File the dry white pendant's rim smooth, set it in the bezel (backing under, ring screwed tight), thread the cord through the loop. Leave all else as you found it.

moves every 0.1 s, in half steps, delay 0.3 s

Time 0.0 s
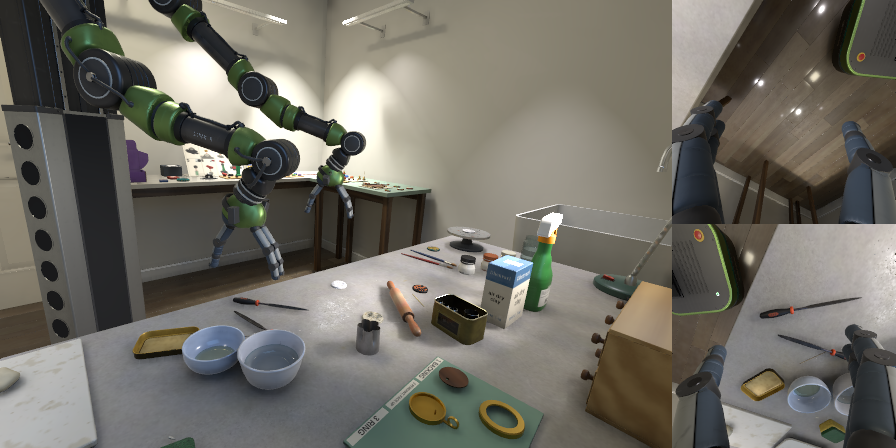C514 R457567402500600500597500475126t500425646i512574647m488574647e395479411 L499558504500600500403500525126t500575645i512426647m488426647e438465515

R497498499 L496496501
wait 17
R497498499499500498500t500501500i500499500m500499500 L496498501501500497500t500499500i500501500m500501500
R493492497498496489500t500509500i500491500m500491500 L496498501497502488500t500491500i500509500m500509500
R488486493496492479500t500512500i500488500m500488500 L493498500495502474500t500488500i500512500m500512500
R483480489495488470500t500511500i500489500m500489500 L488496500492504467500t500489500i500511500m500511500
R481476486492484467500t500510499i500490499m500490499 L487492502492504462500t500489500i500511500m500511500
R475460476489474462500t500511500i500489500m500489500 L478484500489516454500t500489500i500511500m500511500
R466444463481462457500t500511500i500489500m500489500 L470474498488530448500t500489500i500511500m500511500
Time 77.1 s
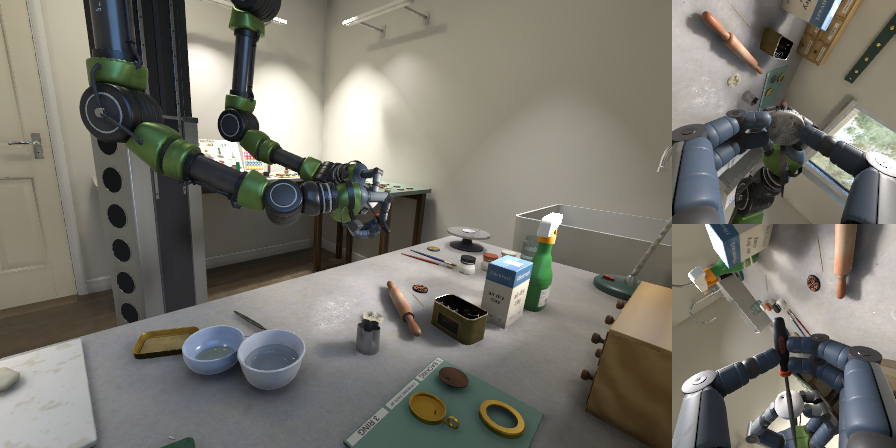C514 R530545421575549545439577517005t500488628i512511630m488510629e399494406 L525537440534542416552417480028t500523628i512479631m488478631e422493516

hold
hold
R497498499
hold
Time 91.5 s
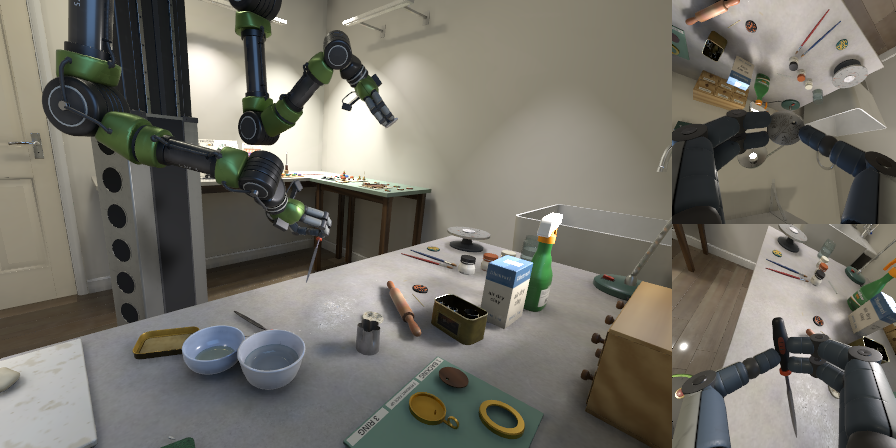C514 R495558437574554540566453442005t500488628i512511630m488510630e384492406 L539487477561577481530500595028t500523629i512479631m488478631e441494509

R436532490446434490500
R434534483447434492500
R437534477446432495500
R439534469447434499500i500491495
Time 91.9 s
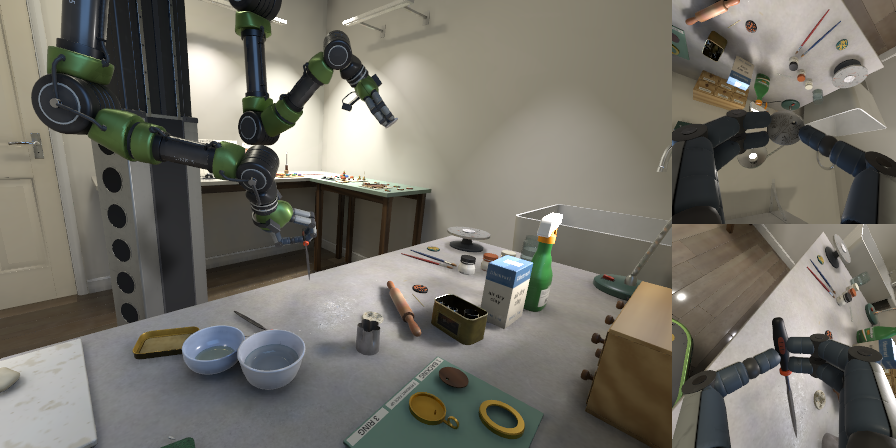C514 R485562437563562547575435485005t500488628i512510630m488510630e381491404 L540487477561577481530500595028t500523629i512479631m488478631e441494509

R441534462446434502500
R443532454445434507500
R444530448444434510500
R449526440444434513500
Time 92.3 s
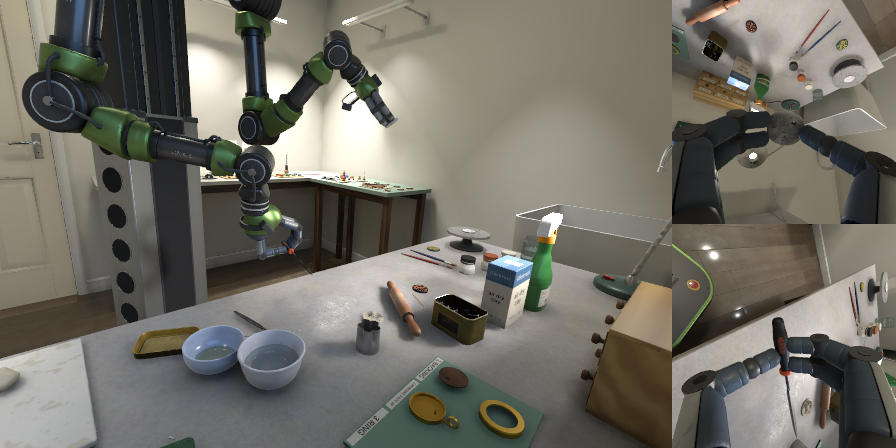C514 R475568433547574548570436532005t500488628i512510630m488510630e379491402 L539487477561577481530500595028t500523629i512479631m488478631e441494509

R453524435445436515500
R457518430444438517500
R462514427444440520500
R466512427443444523500
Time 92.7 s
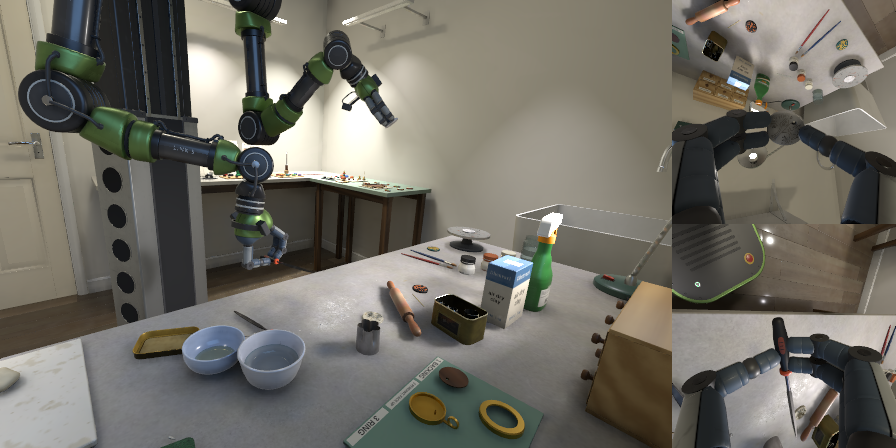C514 R466574424526589536553455572005t500488628i512511630m488510630e379491400 L540487477561577481530500595028t500523629i512479631m488478631e441494509

R474518431446450524500
R481546450462466518500
R487574470
R494578487
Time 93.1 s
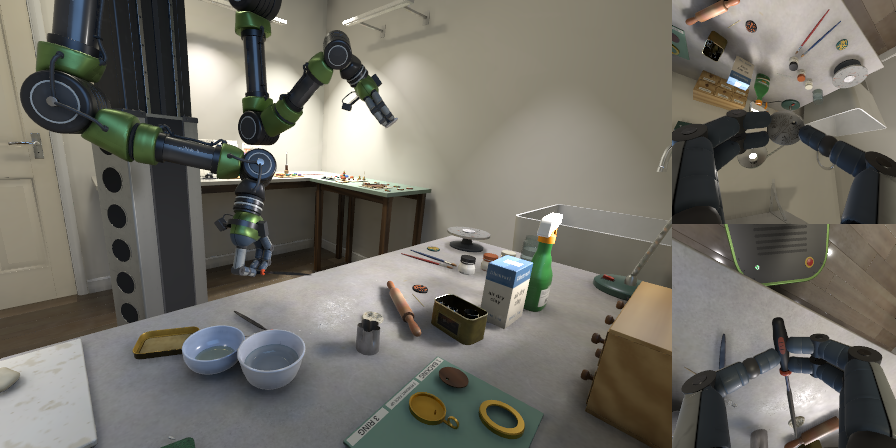C514 R459577412507599513528486595005t500488628i512511630m488510630e381491399 L539487477561577481530500595028t500523629i512479631m488478631e441494509

R497560495497498499500
R499538498
R498524501
R498514501
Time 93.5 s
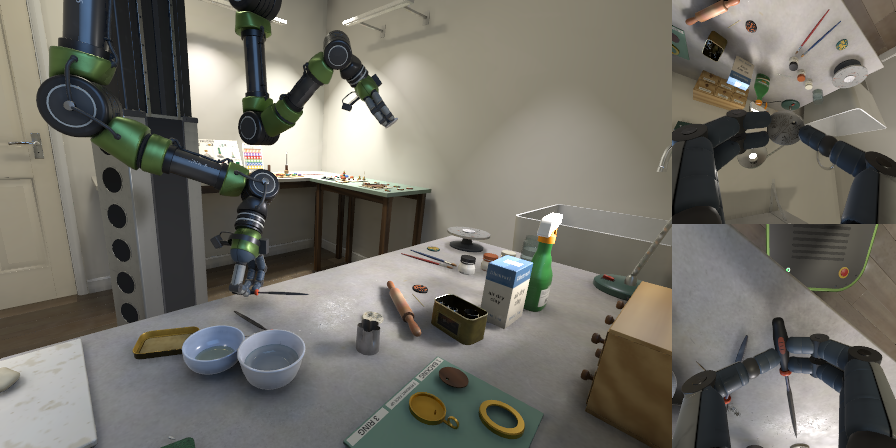C514 R457587406500600500517500599005t500488628i512511630m488510630e386492399 L540487477561577481530500595028t500523629i512479631m488478631e441494509

hold
Lt500487493
hold
hold
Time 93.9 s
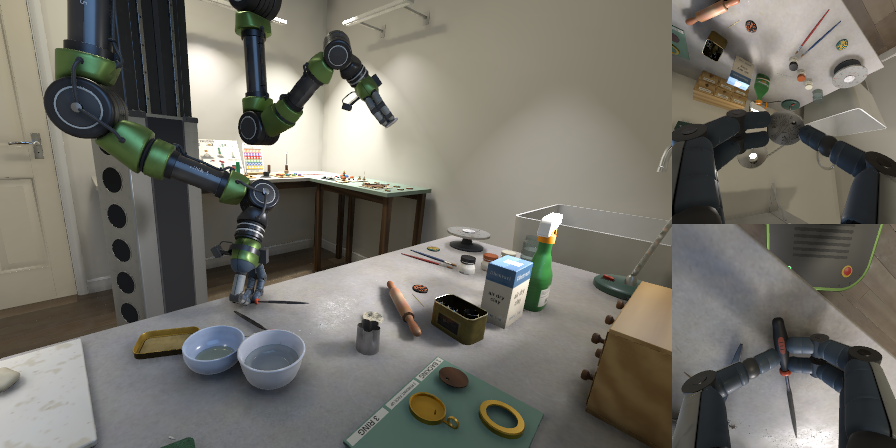C514 R457591406500600500517500599005t500488628i512511630m488510630e389493400 L540487477561577481530500595028t500523629i512479631m488478631e441494509

R498500501500500507500
R500502500502500513500
R500502500502500513500
hold
hold
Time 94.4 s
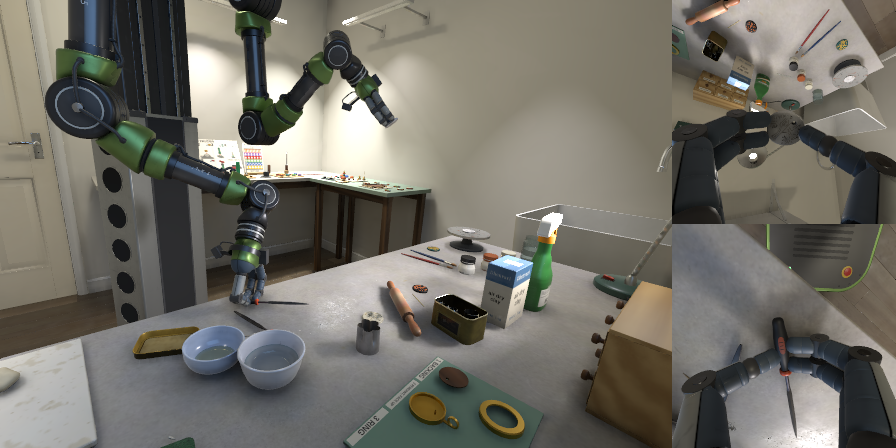C514 R457591406499600500517500599005t500488628i512511630m488510630e389493400 L539487477561577481530500595028t500523629i512479631m488478631e441494509

R498500501
hold
hold
Rt500504498i500496498m500496497
